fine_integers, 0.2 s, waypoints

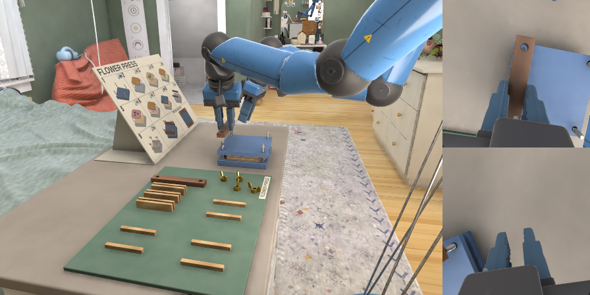R 538 -313 82, 34 -7 -94, -20 -98 0, 20. L 563 -162 101, 1 -35 -94, -100 -1 0, 21. Base. Camera 354 680 362, 24 -90 -36, -97 -25 -2
53809,-31326,8227,30418,-3136,5470,1967,56304,-16242,10144,20403,-20198,3677,2083,0,0,0

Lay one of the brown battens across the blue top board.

53800,-31321,8235,30417,-3136,5475,1967,56322,-16250,9908,20441,-20182,3707,1100,8,-13,0
